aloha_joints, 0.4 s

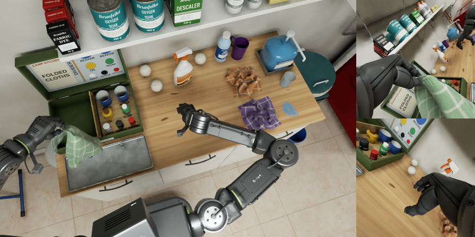R joints 96 74 -96 130 60 -63 55, 474 -244 1082, 4 1 -100, 99 15 4, 53, tips 13 7 105, 18 72 106, 3 72 105, -11 73 102, -24 74 92. L joints 112 72 -77 120 103 -53 11, 465 181 1317, 30 -30 -91, -65 63 -42, 0, tips 12 -30 105, 18 -43 106, 5 -42 107, -11 -38 102, -23 -40 92. Torso joints 794. Base. Camera 104 -103 2077, 35 -11 -93, -28 -96 1
[1.952, 1.259, -1.352, 2.095, 1.799, -0.932, 0.196, 0.00, 0.012, -0.030, 0.105, 0.018, -0.043, 0.106, 0.005, -0.042, 0.107, -0.011, -0.038, 0.102, -0.023, -0.040, 0.092, 1.671, 1.297, -1.679, 2.263, 1.042, -1.097, 0.960, 0.65, 0.013, 0.007, 0.105, 0.018, 0.072, 0.106, 0.003, 0.072, 0.105, -0.011, 0.073, 0.102, -0.024, 0.074, 0.092, 0.794, 0.000, 0.000, 0.000]

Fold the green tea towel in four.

[1.951, 1.261, -1.352, 2.094, 1.802, -0.932, 0.192, 0.00, 0.016, -0.063, 0.089, 0.016, -0.023, 0.096, 0.004, -0.031, 0.100, -0.011, -0.038, 0.102, -0.023, -0.040, 0.092, 1.672, 1.295, -1.678, 2.263, 1.041, -1.099, 0.963, 0.66, 0.013, 0.007, 0.105, 0.018, 0.072, 0.106, 0.003, 0.072, 0.105, -0.011, 0.073, 0.102, -0.023, 0.074, 0.092, 0.794, -0.013, -0.103, 0.004]
